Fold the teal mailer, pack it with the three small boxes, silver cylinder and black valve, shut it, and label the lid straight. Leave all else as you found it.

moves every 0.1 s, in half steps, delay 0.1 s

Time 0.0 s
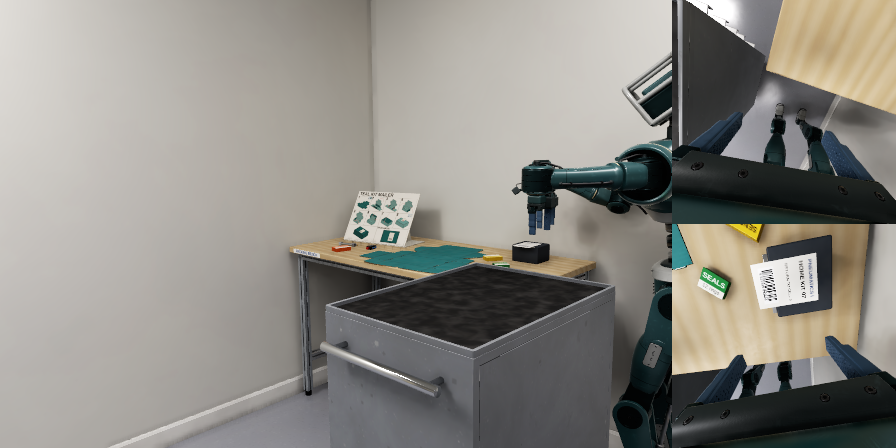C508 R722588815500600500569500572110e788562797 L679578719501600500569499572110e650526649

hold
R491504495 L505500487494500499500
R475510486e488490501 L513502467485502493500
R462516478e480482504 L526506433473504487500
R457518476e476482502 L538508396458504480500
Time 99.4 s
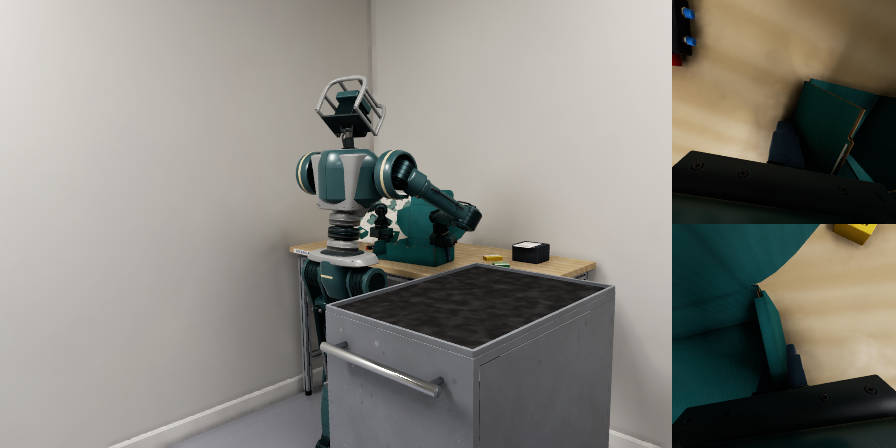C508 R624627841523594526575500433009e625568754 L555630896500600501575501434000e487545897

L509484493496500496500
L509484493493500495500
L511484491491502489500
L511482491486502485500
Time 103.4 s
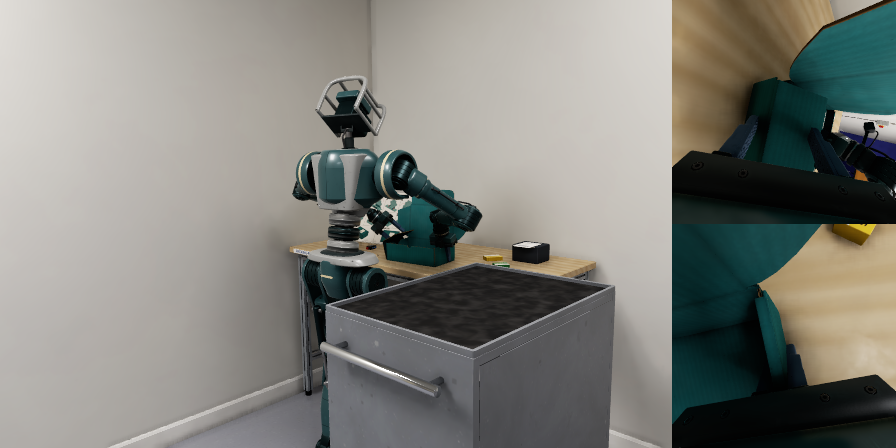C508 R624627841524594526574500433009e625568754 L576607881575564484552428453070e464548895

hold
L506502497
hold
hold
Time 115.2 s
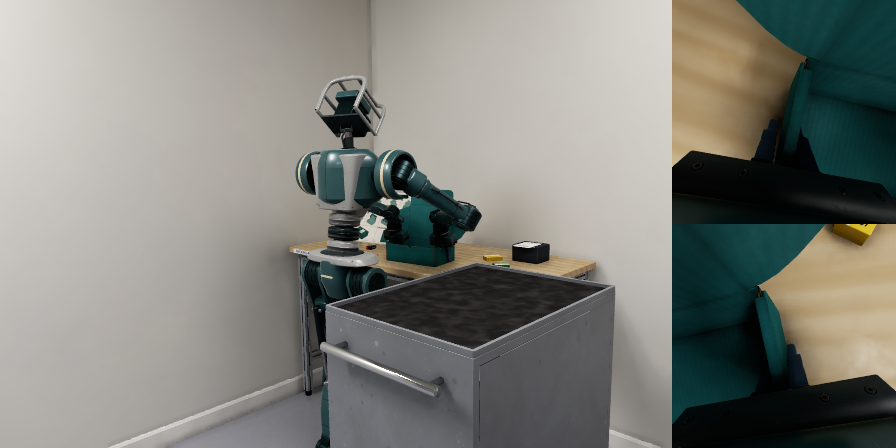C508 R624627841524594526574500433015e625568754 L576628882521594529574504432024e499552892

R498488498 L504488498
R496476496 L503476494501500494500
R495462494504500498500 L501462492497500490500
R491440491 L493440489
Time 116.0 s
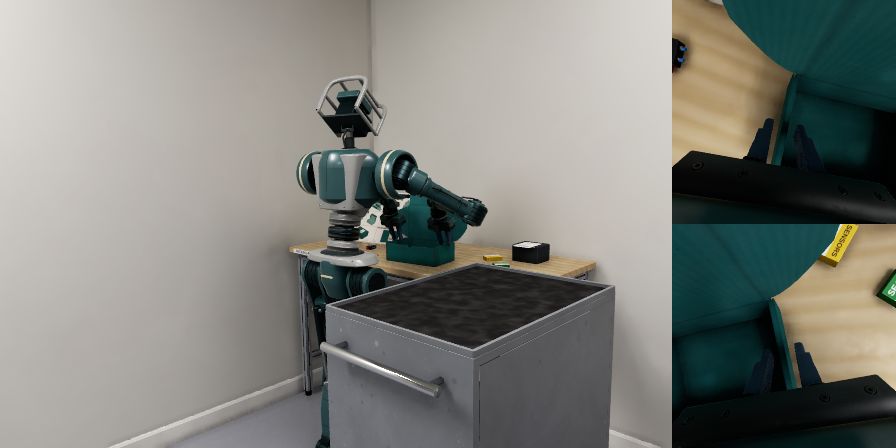C508 R621604834525593528575500433030e630561748 L571605878525593528574500433030e491542897

R494436436 L436438486
R497456446 L447458489
R498474464 L465474493
R500490482 L482490498
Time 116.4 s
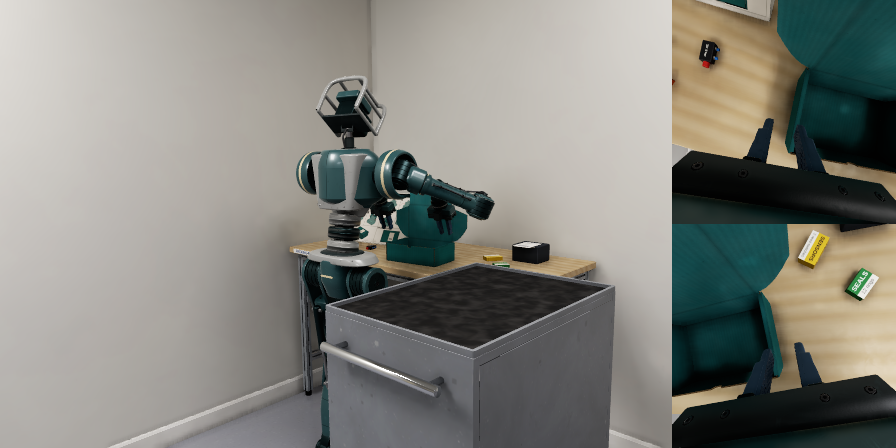C508 R620593824525592528575500433030e633556740 L561595876526593528574500433030e483537899

hold
hold
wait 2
L500500500
R498500500 L500498498
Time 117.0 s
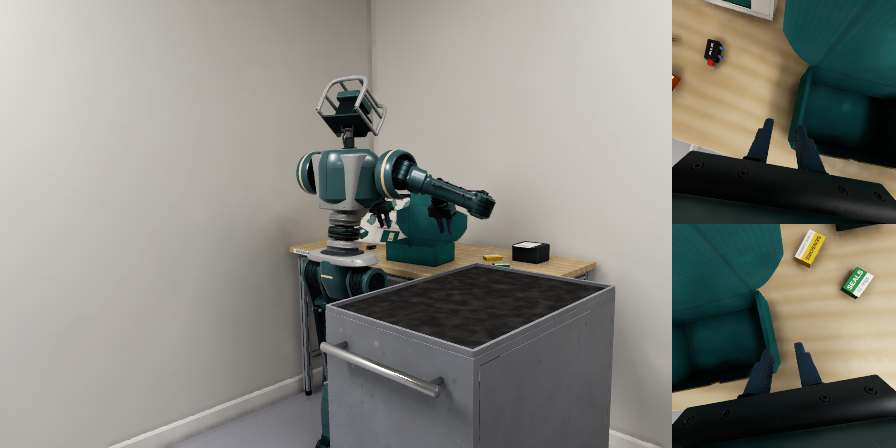C508 R620593822525593528574500433030e633555738 L559594876525593528574500433030e481536899

hold
L498500498
hold
hold
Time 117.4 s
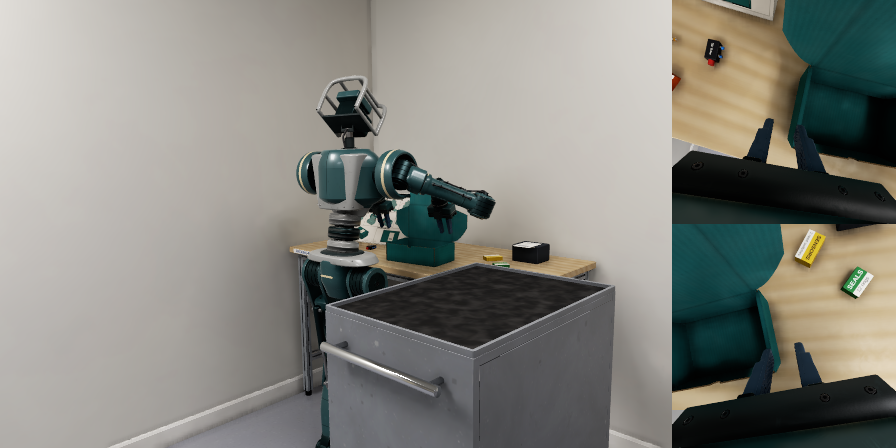C508 R620593822525593528574500433030e633555738 L559594875525593528574500433030e481536899

L495496515496500502533
L491488533492500505500
L484482564489498509500
L477480589485498512500
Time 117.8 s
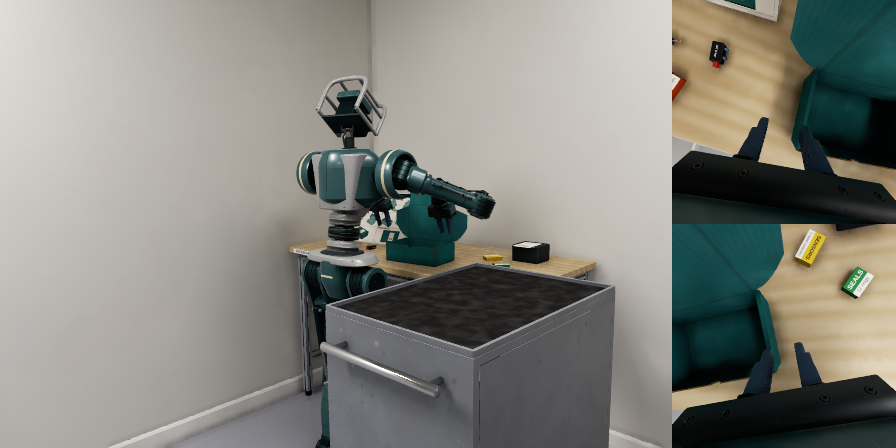C508 R620593822525593528574500433030e633555738 L558592880523594524574500433048e478535899

L470488607483498514500
L469498616483498514500
L469512616483498516500
L471522615483500516500
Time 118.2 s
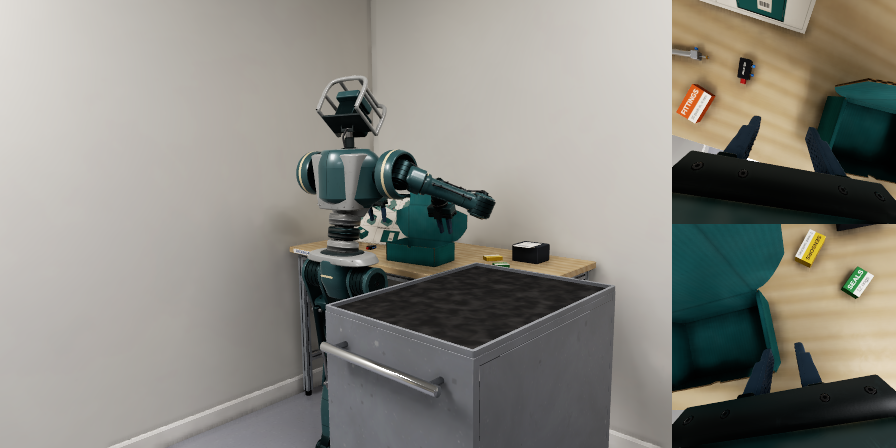C508 R620593822525593528574500433030e633555738 L552590903513598513576499435063e470532899

L472534607483500514500
L475540595485498512500
L481536568489498511500
L488526543493500507500
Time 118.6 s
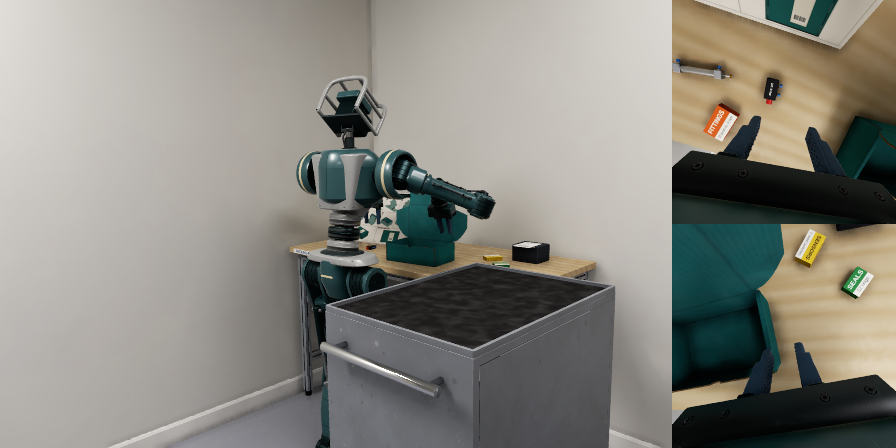C508 R620593823525593528574500433030e633555738 L546597925503600502576499435063e473533899

L494514521
L499506506500500502500
hold
hold
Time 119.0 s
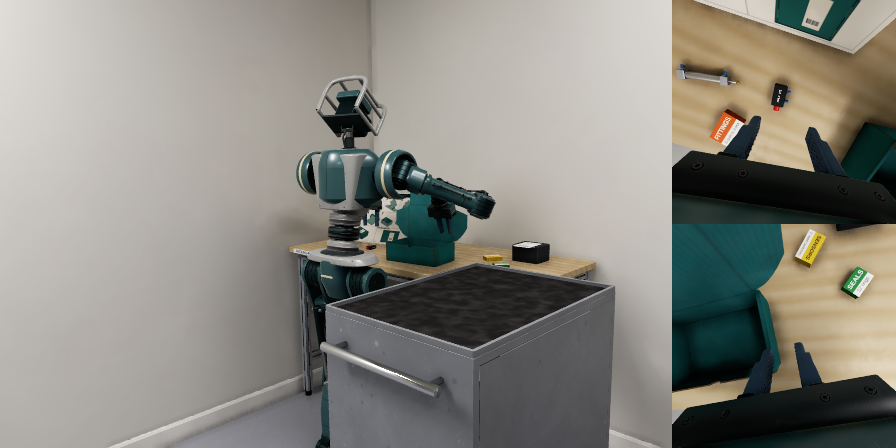C508 R620593822525593528574500433030e633555738 L545600929500600499576500435063e477535899

L500500500
hold
hold
L500498500
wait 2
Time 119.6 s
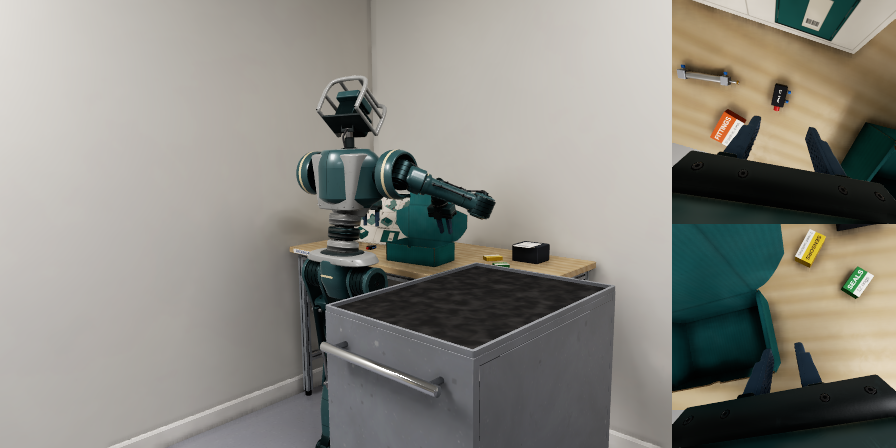C508 R620593822525593528574500433030e633555738 L545600929500600500576500435063e477534899

hold
L500516502
L498534504
L497560508500498500500
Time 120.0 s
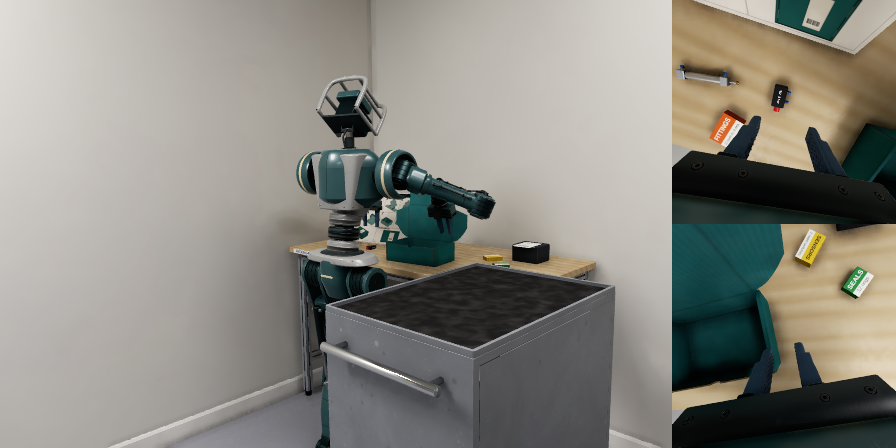C508 R620593822525593528574500433030e633555738 L545603929500600499576500435063e477536899

L497580510
L497590510500498500500
L499588508502498500500
L500574504
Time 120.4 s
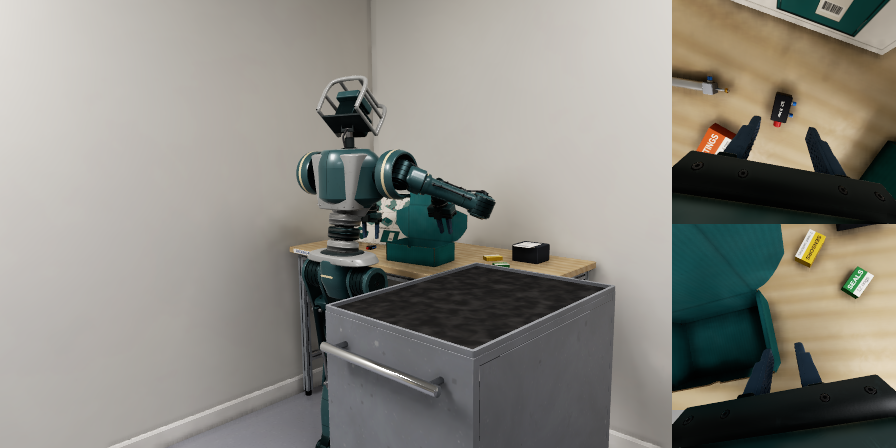C508 R620593822525593528574500433030e633555738 L545618931500600499577500436063e480541898

L500558500
L500536500
L500520500
hold
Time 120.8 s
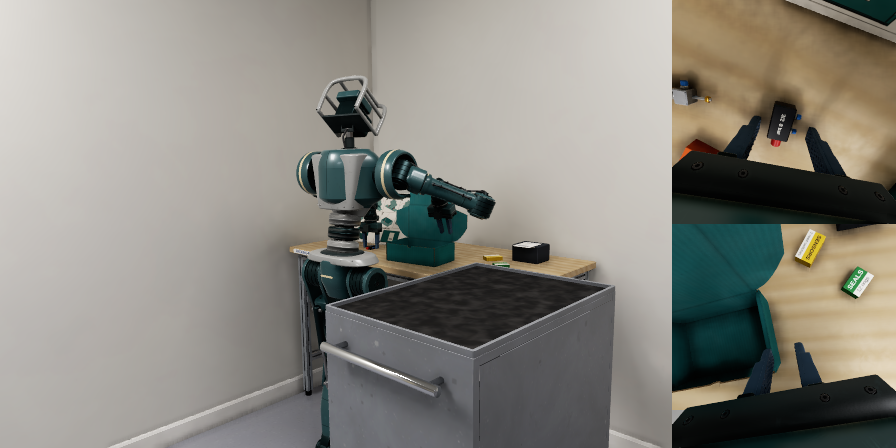C508 R620593823525593528574500433030e633555738 L545629932500600500577500437063e483547896

hold
L500500502500500500467
hold
hold
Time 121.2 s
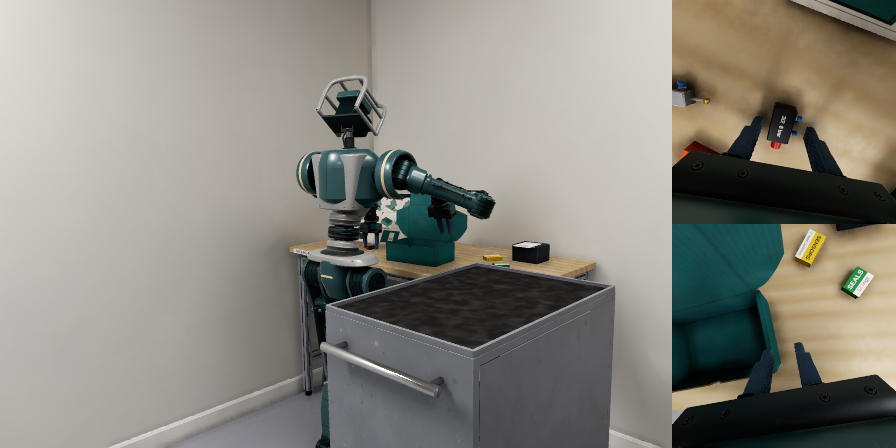C508 R620593822525593528574500433030e633555738 L544630932500600500577500437053e484547896

hold
hold
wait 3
L500498500500500500490
L500490500
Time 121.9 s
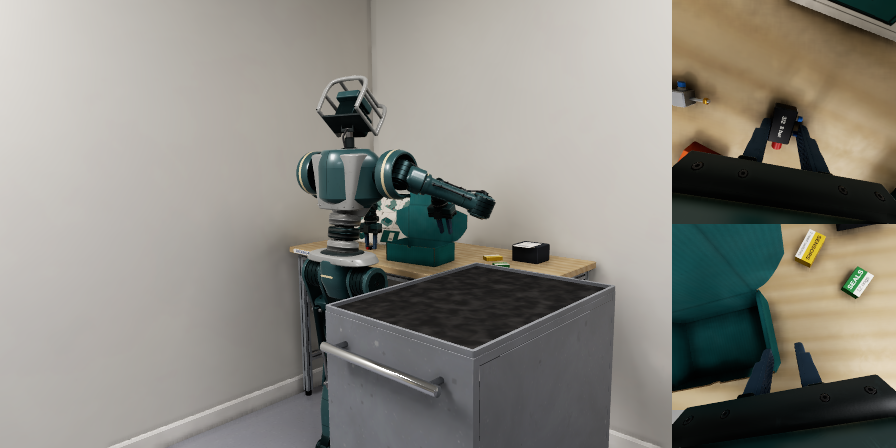C508 R620593822525593528574500433030e633555738 L545630932500600500577500437036e484547896

L500476500
L500454500
L500434500
L500418500
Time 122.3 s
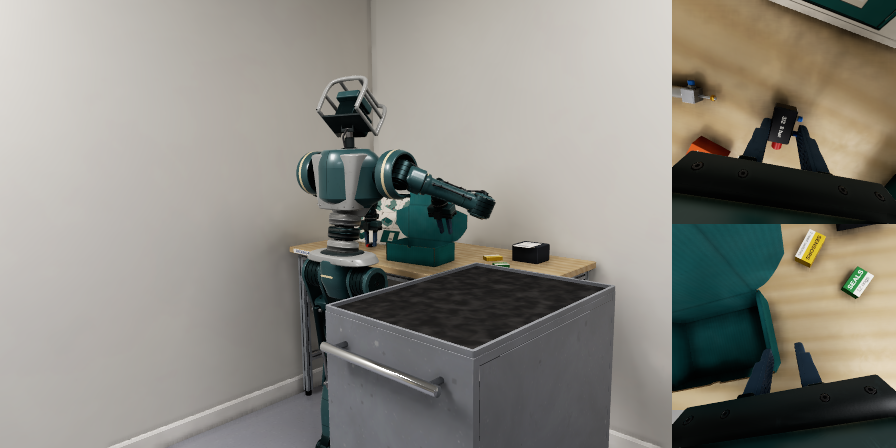C508 R620593823525593528574500433030e633555738 L545623932500600500577500437036e481543897

L498414498e483456510
L498428498
L498450500
L500474500
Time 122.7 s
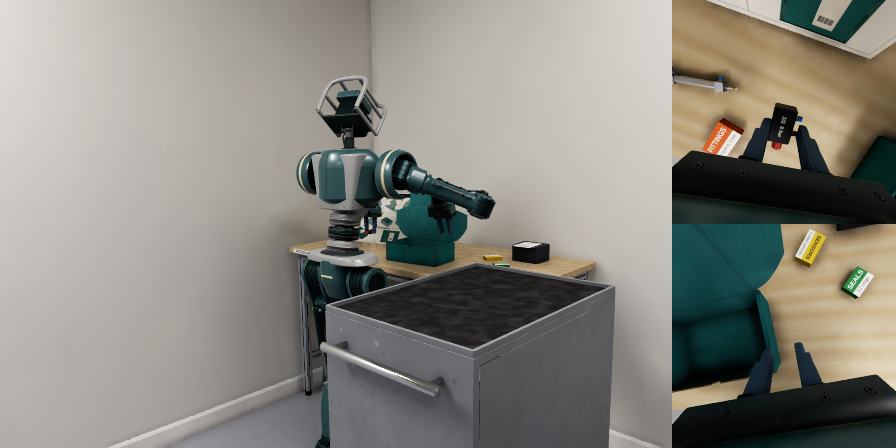C508 R620593822525593528574500433030e633555738 L544608932500600501577500437036e478537899

hold
hold
hold
R506496499498492498540
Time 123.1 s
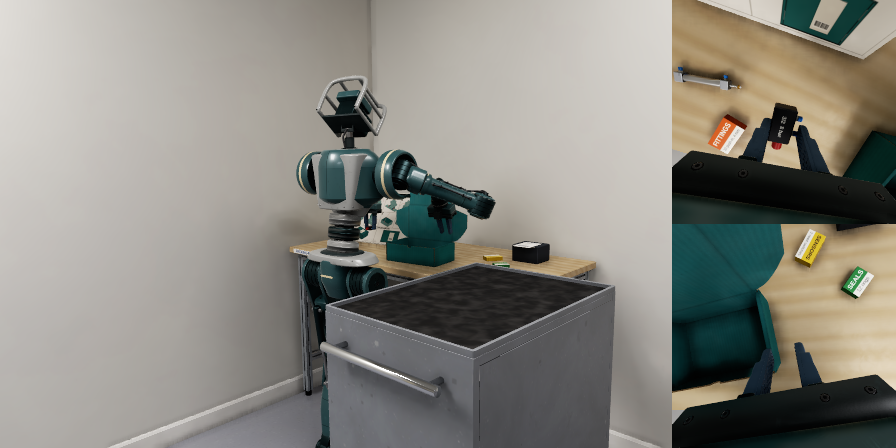C508 R620593822525593528574500433030e633555738 L544605932500600500577500437036e478536899

R514494499496482498540
R526490497494466497537
R536486494490452497500
R546484493487442495500
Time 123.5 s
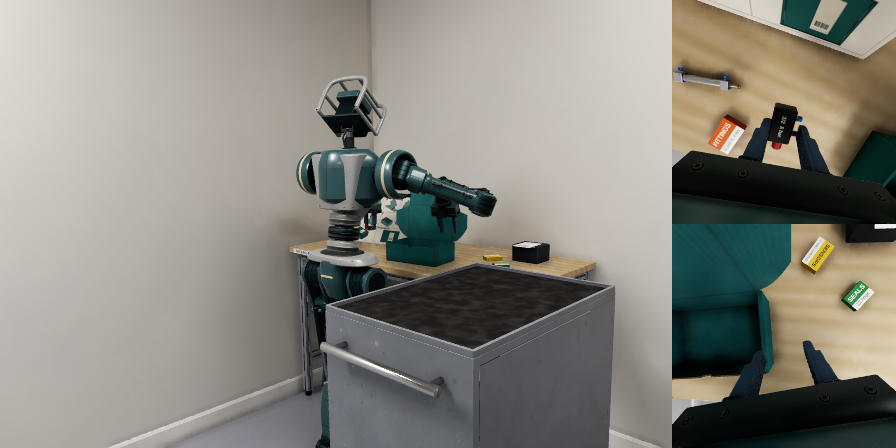C508 R625591822520594528588495452061e634551735 L544605932500600500577500437036e478536899

R550486493489438495500
R553490491489436495500
R557492490487436493500
R559496490487436493500
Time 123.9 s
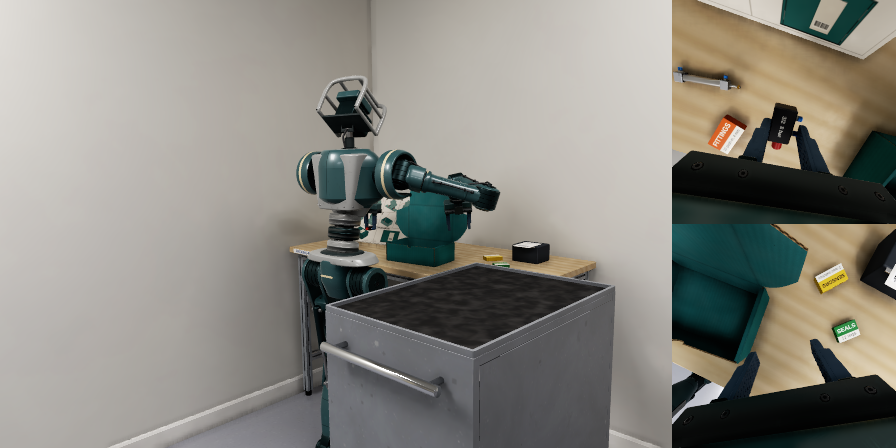C508 R634588820511595528599491491071e635547731 L544605932500600500577500437036e478536899

R559500488487436493500
R561504488487436493500
R561506488487436493500
R561510490487436495500
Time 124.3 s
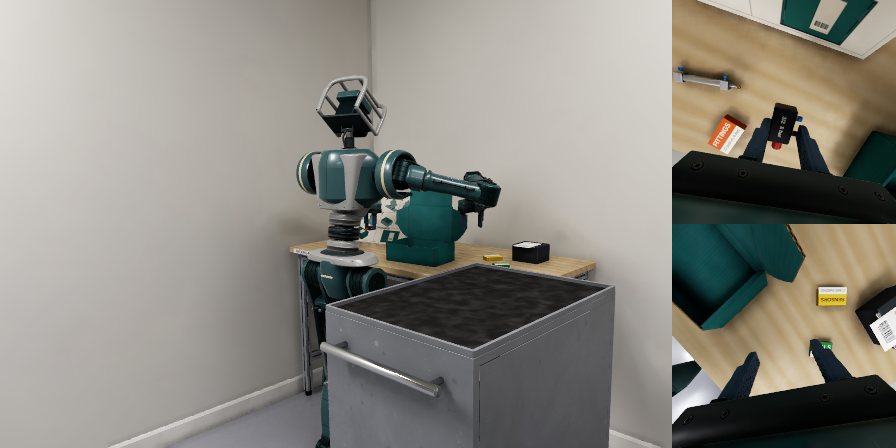C508 R647589818504598522592488538071e636544731 L544605932500600500577500437036e478536899

R561512490487434495500
R561514488487434493500
R561516488487436491500
R557522488487436493500
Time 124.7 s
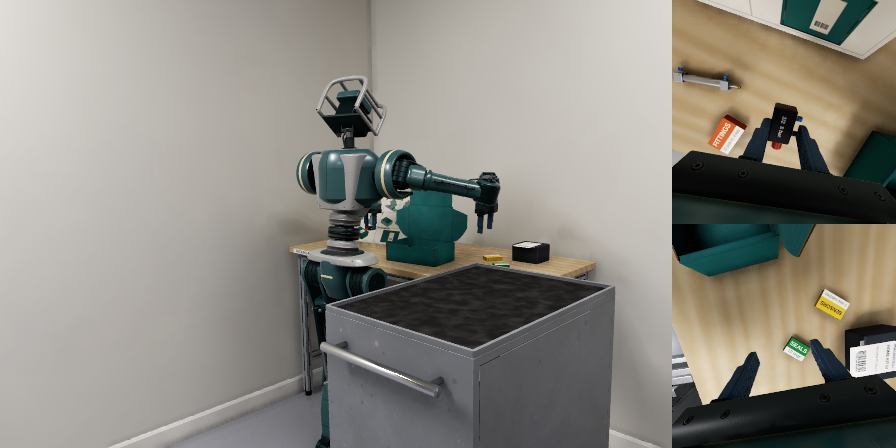C508 R661592815498599511559492580071e637543738 L544605932500600500577500437036e478536899

R555524488489436493500e503492532
R551526489489438493500e501494530
R545522489489444493500e501496530
R531518493491458495500e500498524
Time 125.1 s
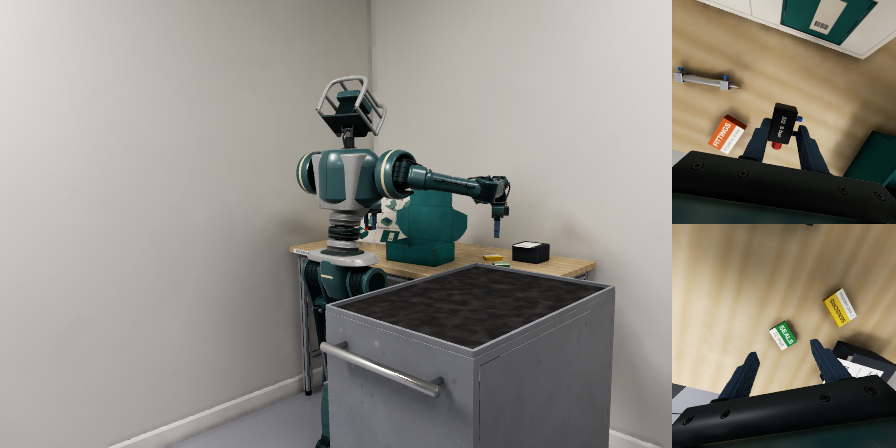C508 R671596812499600504523497597071e637542743 L544605932500600500577500437036e478536899

R520512496496474496500
R510506499498488498500
hold
hold
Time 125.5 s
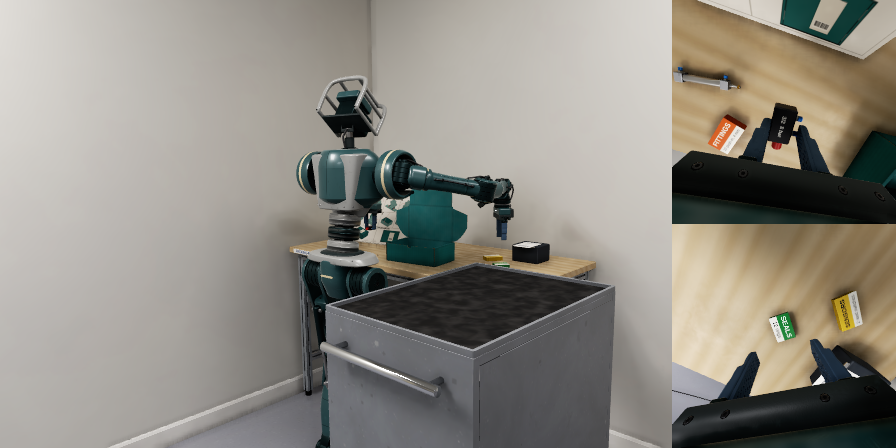C508 R675599812500600500506500600071e637541747 L544605932500600500577500437036e478536899

hold
R500516498500496500500
R500534498500494500500
R500560498500490500500
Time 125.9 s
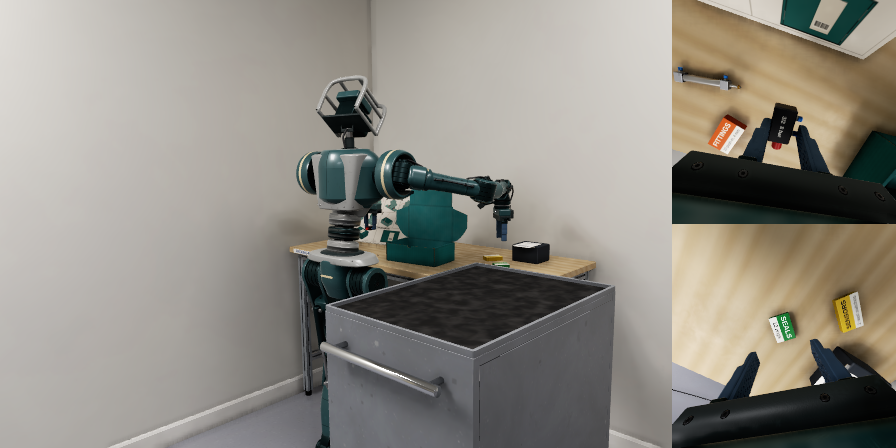C508 R675602812500600500504500600071e637543747 L544605932500600500577500437036e478536899

R498580498500486500500
R498590498500486500500
R498586500500490500500
R500572500500494500500
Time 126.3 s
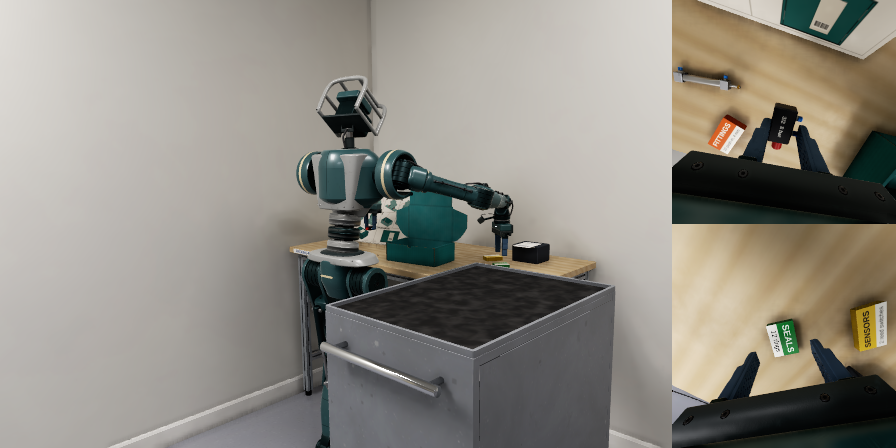C508 R675617811500600499496501600071e635548749 L544605932500600500577500437036e478536899

R500558500
R500536500
R500520500
R500506500502500498500
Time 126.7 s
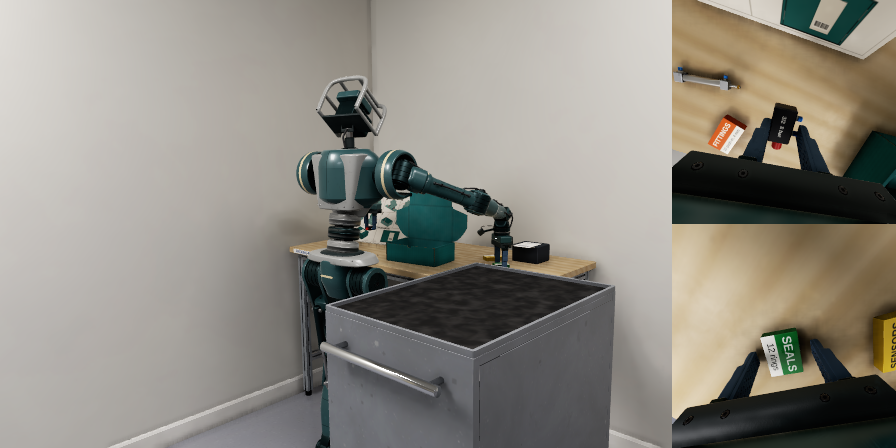C508 R674628811499600499494501600071e633553752 L544605932500600500577500437036e478536899

hold
R500500500
R502500500500500500467
hold
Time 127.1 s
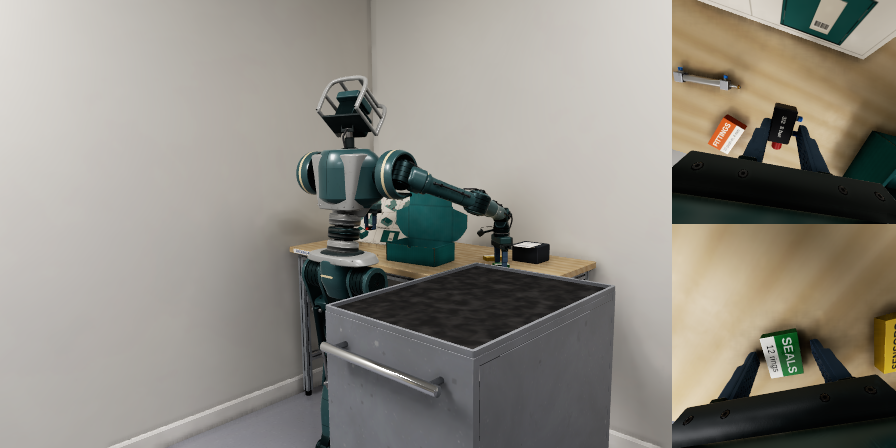C508 R674629811500600500494500600071e633554752 L544605932500600500577500437036e478536899

hold
hold
hold
hold
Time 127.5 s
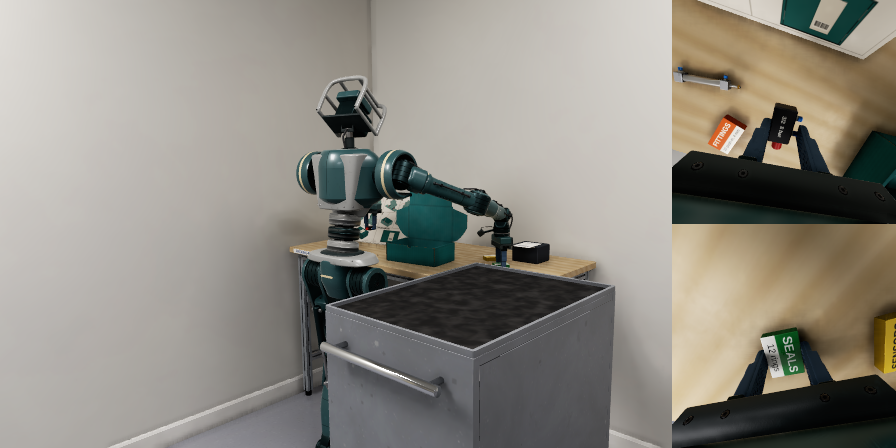C508 R675629811500600500494500600044e633554752 L544605932500600500577500437036e478536899

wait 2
R500498500500500500490
R500490500
R500478500
R500456500
R500434500e515466484
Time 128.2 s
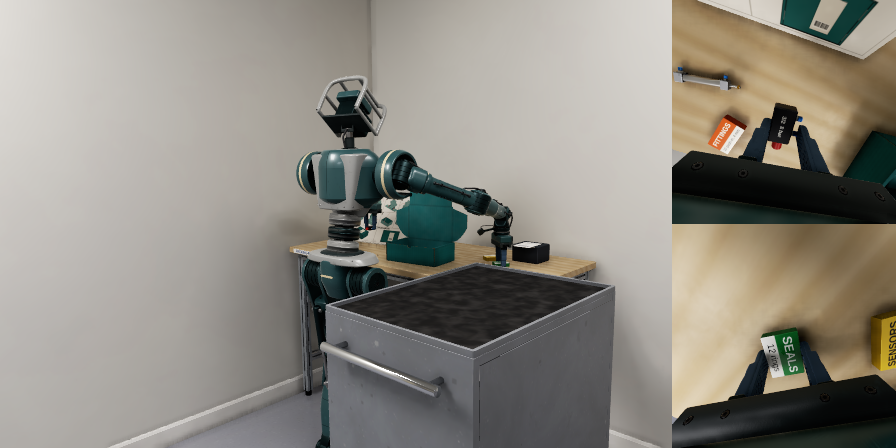C508 R675626811500600500494500600043e633553751 L544605932500600500577500437036e478536899

R500418500
R500412498
R500428500
R500450500
